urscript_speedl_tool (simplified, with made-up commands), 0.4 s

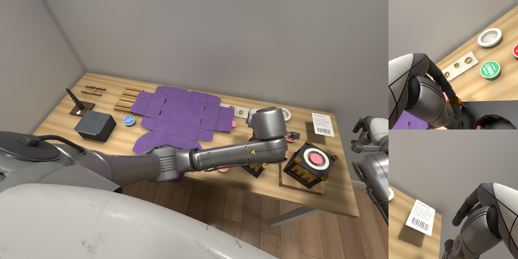R 535 518 316, 17 95 26, 38 -31 87, 14, tips 16 29 122, 18 72 124, 7 47 80, -11 43 71. L 232 588 381, 0 100 0, -20 0 -98, 5, tips 17 -36 122, 18 -65 123, 7 -49 68, -11 -46 60. Base. Head 24 56. Camera 1511, 0 83 56, 100 0 0

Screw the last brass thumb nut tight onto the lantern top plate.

right: speedl(in_tool([0.000, 0.000, 0.000, 0.00, 0.00, 0.00]), a=5)
right: rq_move(221)
right: set_thumb([0.000, 0.000, 0.000])
right: set_index([0.000, 0.000, 0.000])
right: set_middle([0.000, 0.000, 0.000])
right: set_ring([0.000, 0.000, 0.000])
left: speedl(in_tool([-0.003, -0.001, 0.002, 0.00, 0.00, 0.00]), a=5)
left: rq_move(255)
left: set_thumb([0.000, 0.000, -0.002])
left: set_index([0.000, 0.000, 0.000])
left: set_middle([0.000, 0.000, 0.000])
left: set_ring([0.000, 0.000, 0.000])
set_base([0.000, 0.000, 0.000])
set_head([0.00, 0.00])
